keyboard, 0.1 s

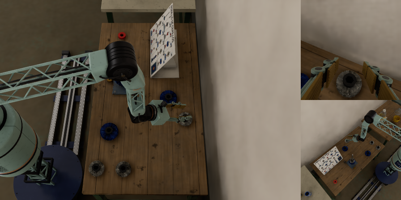R 183 1598 772, 79 55 27, 33 0 -95, 68. Base. Camera 1712, -1 88 47, 100 1 0

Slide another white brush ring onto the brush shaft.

> d1 f1
